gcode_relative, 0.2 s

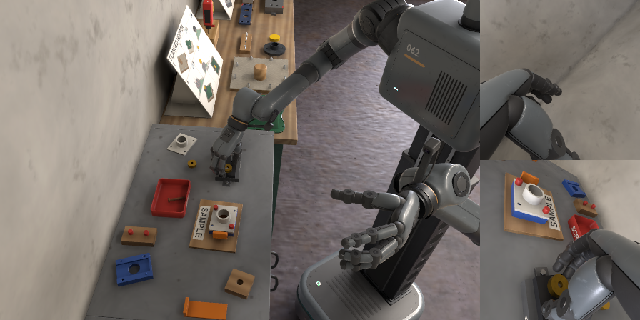R 463 -343 947, 0 -1 -100, 96 27 0, 42, tips 16 15 124, 26 73 125, 6 74 125, -13 40 67. L 552 189 1357, 83 -55 -7, -55 -82 -13, 96, tips 17 13 122, 29 -106 123, 6 -107 125, -18 -107 121. Base. Camera 903 435 1890, -37 -59 -71, -86 52 1

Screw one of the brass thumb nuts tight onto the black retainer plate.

T1 G91 G1 X-0.6 Y-1.0 Z0.1 A0.0 B-0.2 C16.3 S36.8
T2 G91 G1 X0.6 Y-1.2 Z-0.3
